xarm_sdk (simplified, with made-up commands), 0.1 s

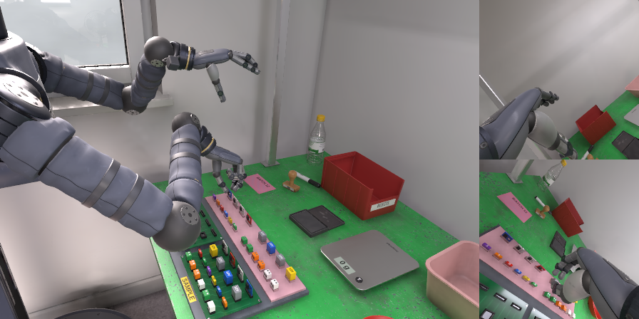R 530 -94 906, 1 -29 -96, 100 -4 2, 9, tips 15 35 123, 24 59 124, 6 59 124, -10 40 66, -21 39 59. L 584 -26 1183, 62 -17 -77, -74 21 -64, 96, tips 15 12 123, 21 -106 124, 4 -106 125, -13 -107 122, -28 -104 102. Base. Camera 164 -823 1421, 42 78 -46, 89 -46 3
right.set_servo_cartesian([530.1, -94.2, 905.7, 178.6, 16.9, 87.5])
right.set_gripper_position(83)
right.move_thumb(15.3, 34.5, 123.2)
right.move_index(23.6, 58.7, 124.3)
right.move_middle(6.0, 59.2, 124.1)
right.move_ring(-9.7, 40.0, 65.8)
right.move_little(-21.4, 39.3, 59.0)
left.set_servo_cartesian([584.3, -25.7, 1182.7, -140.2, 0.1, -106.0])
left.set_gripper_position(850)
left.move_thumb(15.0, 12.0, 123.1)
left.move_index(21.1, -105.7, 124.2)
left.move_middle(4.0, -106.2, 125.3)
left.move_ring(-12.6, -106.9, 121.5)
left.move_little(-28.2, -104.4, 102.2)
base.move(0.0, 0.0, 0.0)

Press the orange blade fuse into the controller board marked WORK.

right.set_servo_cartesian([532.6, -68.0, 894.7, 177.9, 19.1, 87.3])
right.set_gripper_position(127)
right.move_thumb(15.1, 31.8, 124.3)
right.move_index(22.9, 61.4, 125.3)
right.move_middle(6.0, 61.2, 125.0)
right.move_ring(-9.7, 40.7, 66.4)
right.move_little(-21.4, 39.3, 60.0)
left.set_servo_cartesian([586.9, -26.6, 1190.8, -138.3, 0.1, -105.9])
